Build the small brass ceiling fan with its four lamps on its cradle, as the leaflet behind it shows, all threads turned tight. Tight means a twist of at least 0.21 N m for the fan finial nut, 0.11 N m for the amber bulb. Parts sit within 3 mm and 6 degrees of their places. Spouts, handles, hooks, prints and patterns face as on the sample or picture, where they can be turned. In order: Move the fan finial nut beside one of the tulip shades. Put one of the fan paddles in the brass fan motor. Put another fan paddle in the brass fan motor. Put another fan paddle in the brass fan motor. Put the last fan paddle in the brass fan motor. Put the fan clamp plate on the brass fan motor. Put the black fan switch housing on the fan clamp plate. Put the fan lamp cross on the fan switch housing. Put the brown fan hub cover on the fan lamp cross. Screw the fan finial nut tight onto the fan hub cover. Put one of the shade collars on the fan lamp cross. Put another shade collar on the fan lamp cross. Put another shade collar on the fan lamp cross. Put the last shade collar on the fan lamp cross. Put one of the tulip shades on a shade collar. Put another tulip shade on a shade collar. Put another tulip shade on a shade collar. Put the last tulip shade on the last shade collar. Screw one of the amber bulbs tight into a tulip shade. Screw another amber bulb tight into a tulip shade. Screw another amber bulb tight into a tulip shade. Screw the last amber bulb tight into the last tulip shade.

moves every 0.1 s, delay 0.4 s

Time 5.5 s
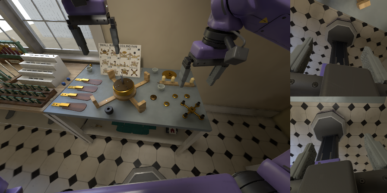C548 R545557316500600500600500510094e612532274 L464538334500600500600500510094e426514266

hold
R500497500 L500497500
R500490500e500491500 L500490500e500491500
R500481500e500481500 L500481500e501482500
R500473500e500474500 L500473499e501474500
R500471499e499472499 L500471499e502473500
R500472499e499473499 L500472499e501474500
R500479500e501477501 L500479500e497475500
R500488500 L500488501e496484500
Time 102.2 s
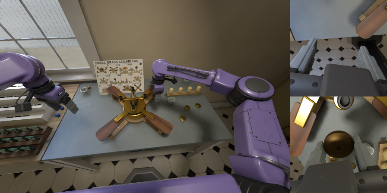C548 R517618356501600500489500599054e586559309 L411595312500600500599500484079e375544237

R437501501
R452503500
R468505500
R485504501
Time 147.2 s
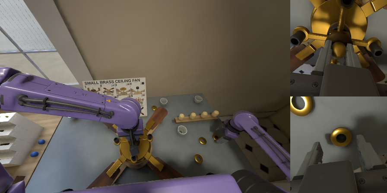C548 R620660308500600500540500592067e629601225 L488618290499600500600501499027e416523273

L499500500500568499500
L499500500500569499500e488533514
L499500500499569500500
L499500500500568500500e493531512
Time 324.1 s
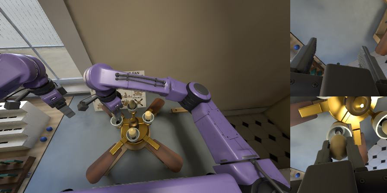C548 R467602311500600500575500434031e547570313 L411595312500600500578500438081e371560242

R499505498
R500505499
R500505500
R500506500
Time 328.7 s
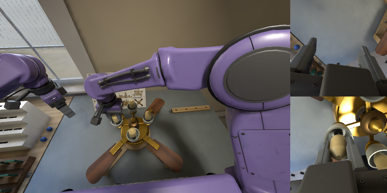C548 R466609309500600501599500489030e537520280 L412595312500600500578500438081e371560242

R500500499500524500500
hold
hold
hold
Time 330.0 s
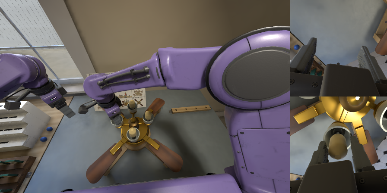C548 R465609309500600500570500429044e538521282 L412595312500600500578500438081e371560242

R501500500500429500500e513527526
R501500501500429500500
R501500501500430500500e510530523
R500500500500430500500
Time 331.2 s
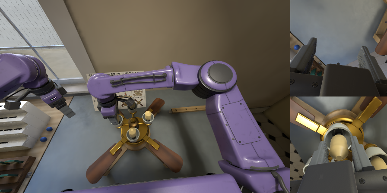C548 R466609309500600500478500598044e550547307 L412595312500600500578500438081e371560242

R500501500501430500500
R500501499500430500500e496535504
R500500499500430500500
R500500499500429500500e493534501
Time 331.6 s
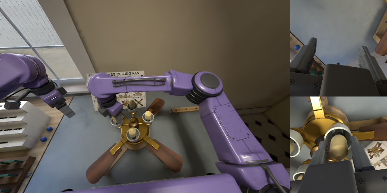C548 R466609310500600500412500547044e549559311 L412595312500600500578500438081e371560242

R500500500500429500500
R500501500500429500500
R500500500500430500500e497513499
R501500500500430500500e498509499
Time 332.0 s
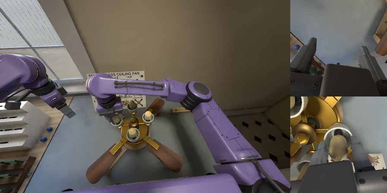C548 R465609309500600500407500463044e548571313 L411596312500600500578500438081e371560242

R501500499500430500500e498507499
R500499499500429500500
R500501499500432500500
R500500500500447500500
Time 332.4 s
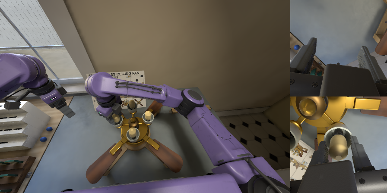C548 R465609309500600500468500405044e545579312 L412595312500600500578500438081e371560242

R500500500500465500479
R500500500500483500500
R500500499500493500500
hold
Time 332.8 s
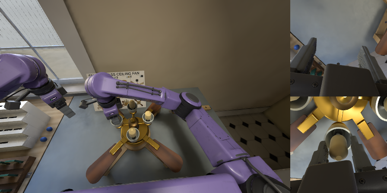C548 R465609309500600500550500414044e544583312 L411595312500600500578500438081e371560242

R500500500500500500492
hold
hold
R500500500500525500500e504493502
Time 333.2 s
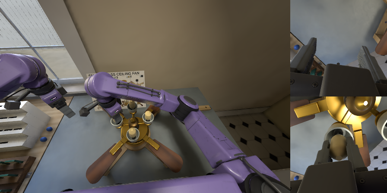C548 R465609309500600500575500434031e543586311 L411595312500600500578500438081e371560242

R500500499500549500500
R500501499500568500500e509475505
R500501500500572500500
R500501500500573500500e509470503
R500500499500573499500
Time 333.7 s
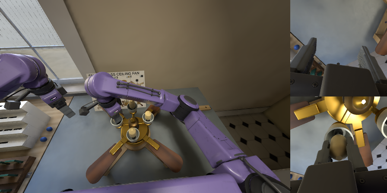C548 R465609309500600500565500424031e543586311 L411595312500600500578500438081e371560242

R501500499500573499500e506468500
R501500499499573499500
R500500499500572500500e505469497
R500500499500572500500
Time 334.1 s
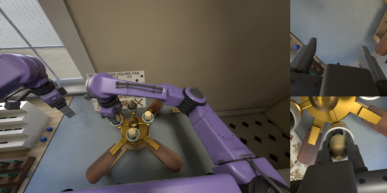C548 R465609309499600500495500400031e546576313 L411595312500600500578500438081e370560242

R500500499500572500500e502469494
R500500499499573500500
R500500499499573500500e500469491
R500500499499573500500
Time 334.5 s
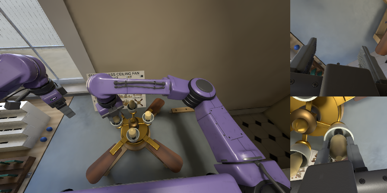C548 R465609310500600500413500450031e549565312 L411595312500600500578500438081e370560242

R500500499500572500500e497468487
R500500499500572500500
R500500499500572499500e494470484
R500500499500573499500
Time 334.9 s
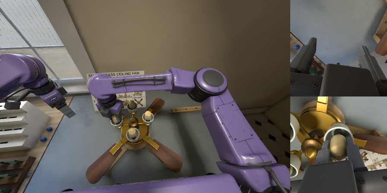C548 R465609310500600500407500536031e549553310 L411595312500600500578500438081e370560242

R500500499500573499500e491471480
R500500499500572500500
R500500499500572500500e489473477
R500500499500572500500
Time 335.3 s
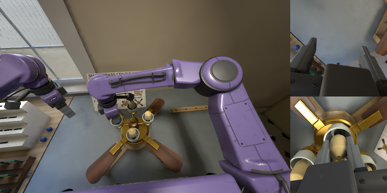C548 R465609309499600500459500591031e549542305 L411595312500600500578500438081e370560242

R500500499500572500500
R500500499500572500500e484478472
R500500499500573500500
R500500499500573500500
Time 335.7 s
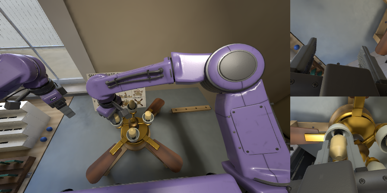C548 R466609309500600500554500584031e546532297 L411595312500600500578500438081e371560242

R500500499500573500500e485488476
R500500500500572500500e490494485
R500500500500572500500e494497492
R500500500500568500500e496498495
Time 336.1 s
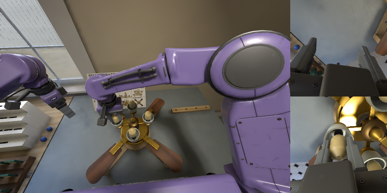C548 R466609309500600500599500511031e541523287 L412595312500600500578500438081e371560241

R500500499500548500500
hold
hold
hold
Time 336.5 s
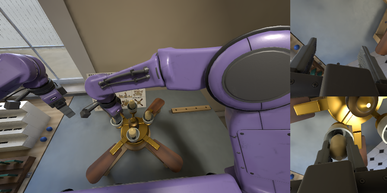C548 R465609309500600500571500430031e536520280 L411595312500600500578500438081e371560242

hold
R500500499500497500513
R500500499500491500500e504503507
R501500499500472500500
R501500500500451500500
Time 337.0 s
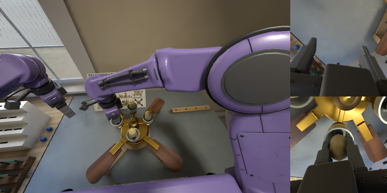C548 R465609309500600500547500412031e536519279 L412595312500600500578500438081e371560241

R501500501500436500500e517516529
R500500501500431500500
R500500501500430500500e516522531
R500500500500430500500
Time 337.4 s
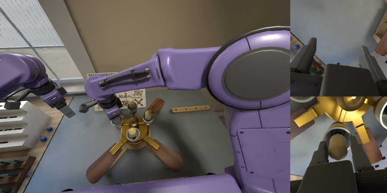C548 R466609309500600500563500422044e537520281 L412595312500600500578500438081e371560242

R501500500500430500500e513525527
R501500500500430500500
R501500501500430500500e511529524
R500500501500430500500
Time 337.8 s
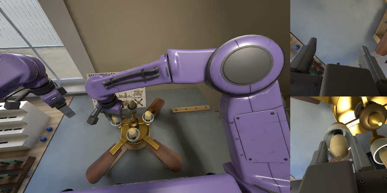C548 R465610309500600500600500494044e542526291 L411595312500600500578500438081e371560241

R500500501500430500500e507531521
R500500500500430500500
R500500500501430500500e504532517
R500500500501430500500
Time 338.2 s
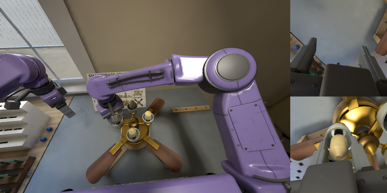C548 R466609309500600500577500564044e547535300 L411595312500600500578500438081e371560242

R500500499500430500500e501533513
R500500499500431500500
R500500500500431500500e499534510
R500501500501430500500
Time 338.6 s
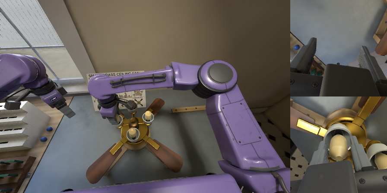C548 R466610310500600500491500600044e549545307 L412595312500600500578500438081e371560242

R500501500500430500500e495533506
R500500500500430500500
R500500499500430500500e493532503
R500500499501430500500
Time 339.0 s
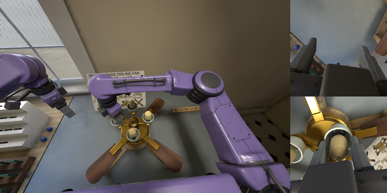C548 R466609309500600500419500559044e550556311 L411595312500600500578500438081e371560242

R500501499500430500500e492533501
R500500500500430500500
R500500500500430500500
R500500500500430500500e494517498
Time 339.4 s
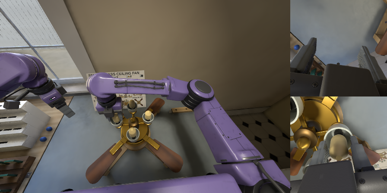C548 R466609309500600500403500477044e548567312 L412594312500600500578500438081e371560242

R500500500500430500500e498508499
R500500500500433500500
R500500499500447500500e498506499
R500500499500465500480
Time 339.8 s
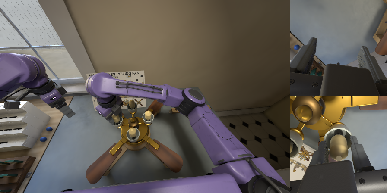C548 R465609309500600500454500411044e546578312 L411595312500600500578500438081e371560242

R501500500500483500500e500500500
R501500500500493500500
hold
R501500500500500500492
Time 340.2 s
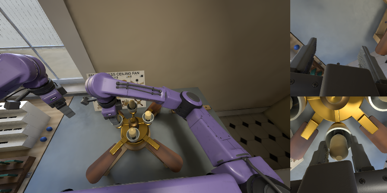C548 R465609309500600500527500404040e545582312 L411595312500600500578500438081e371560242

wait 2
R501501499500523500500
R501501499500546500500
R501501500500564500500e509471503
R501501500500568500500
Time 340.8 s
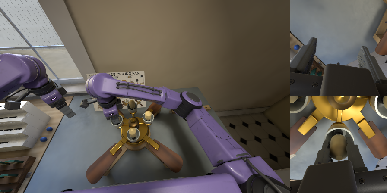C548 R466609309500600500536500407031e545582312 L412595312500600500578500438081e371560242

R501501499500569499500e507471500
R501501499500570499500
R501501499500570499500e503470497
R501501499499569499500
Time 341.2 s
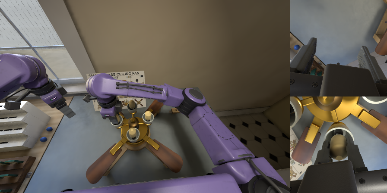C548 R465610309499600500505500400031e547576313 L411595312500600500578500438081e371560241

R501501499499569500500
R500501499499569500500e501467492
R500501499500569499500e500470491
R500501499500569499500
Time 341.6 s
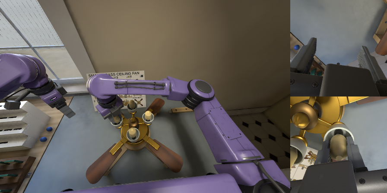C548 R465609309499600500422500437031e549565312 L411595312500600500578500438081e371560241

R500501499500569500500e498470489
R500501499500568500500
R500501499500568500500e496472486
R500501499500568500500
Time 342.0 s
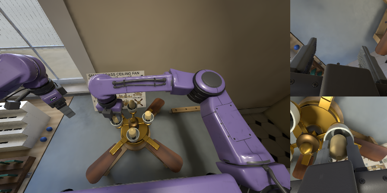C548 R465609310500600500401500516031e550554310 L411595312500600500578500438081e370560242

R500501499500568500500e493473482
R500501499500568500500
R500501499500568500500e490474479
R500501499500568500500
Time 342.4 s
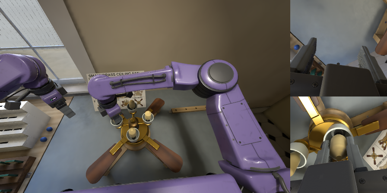C548 R466610310500600500437500578031e549544306 L411595312500600500578500438081e370560242

R500501499500568500500e487476477
R500501500500568500500
R500501500499568500500
R500501500499566500500e484482474
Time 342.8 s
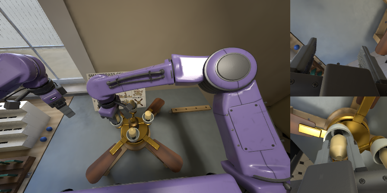C548 R466610309500600500515500599031e546533299 L411595312500600500578500438081e370560242

R500500500500557500500
R500500500500547499500
R500500500500540500500
R500500500500537500500e494496490
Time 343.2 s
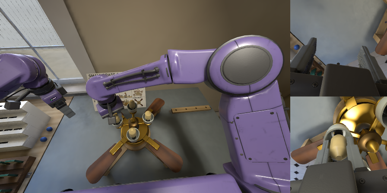C548 R466610309500600500589500546031e542525290 L411595312500600500578500438081e371560242

R500500500500536500500e497498495
R500500500500536500500e499500500
R500500500500537500500e498499498
R500500500500536500500e499500498
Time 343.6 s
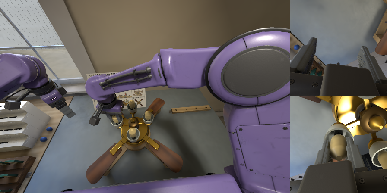C548 R466610309500600500599500484031e537521282 L412595312500600500578500438081e371560242

R500500500500491500500e500500500
hold
hold
hold
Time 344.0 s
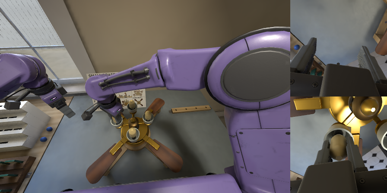C548 R465610309500600500583500444031e536520281 L411595312500600500578500438081e371560242

hold
R500500500500505500500
R501500500500511500500e501500500
R501500500500515500500e502501502
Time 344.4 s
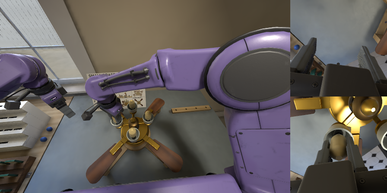C548 R465610309500600500586500450031e536520281 L411595312500600500578500438081e371560242

R501500500500517500500
R501500500500517500500
R501500500500516500500
R501500500500511500500
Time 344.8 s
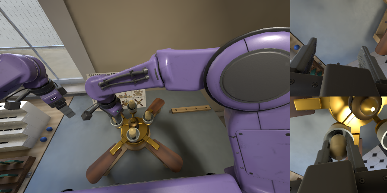C548 R465610309500600500584500446031e536520280 L411595312500600500578500438081e371560242

hold
R501500500500503500500
hold
hold
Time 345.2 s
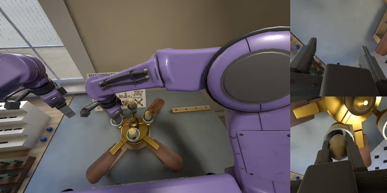C548 R466610309500600500572500431031e536520279 L412595312500600500578500438081e371560242

R501500500500501500522
hold
hold
hold
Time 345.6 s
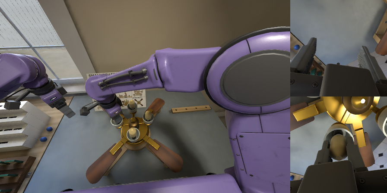C548 R466610309500600500569500428031e536519279 L412595312500600500578500438081e371560242

hold
hold
hold
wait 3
R500498500
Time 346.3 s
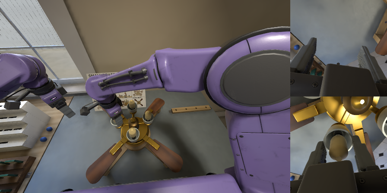C548 R466610309500600500568500427053e535519279 L411595312500600500578500438081e371560242

R500493500
R500484500e506497499
R502472500e510493497
R506463501e515490495
R520463503e524486493
R537472506e535485494
